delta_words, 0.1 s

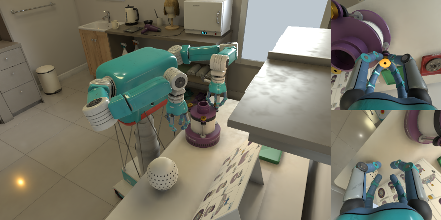R 14 581 763, 0 100 1, 87 0 -50, 32, tips 0 -23 124, 23 0 123, 0 23 123, -22 0 123. L 209 609 956, 0 100 -1, 7 1 100, 19, tips 0 15 123, 17 0 122, 0 -17 123, -15 0 123. Base. Camera 783, -3 55 84, 100 6 0

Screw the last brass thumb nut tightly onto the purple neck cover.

R right 0 open 1t500500500i500500500m500500500r500500500 L away 1 ccw 1 close 15t500494497i490499495m501510495r509500495 B500500500
